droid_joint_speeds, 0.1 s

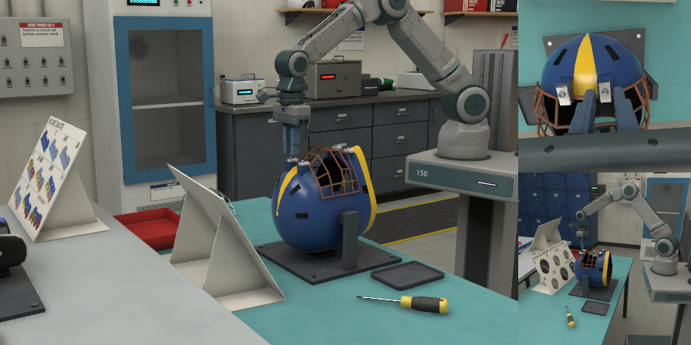R joints 36 37 21 87 -15 58 2, 586 -217 1050, 0 -1 -100, -23 -97 1, 20. Torso joints 595. Base. Camera 1719 821 1331, -68 -70 -22, -71 70 -1

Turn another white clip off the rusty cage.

[0.00, 0.04, -0.01, 0.02, -0.01, -0.06, 0.00, 0.82, -0.001, 0.000, 0.000, 0.00]
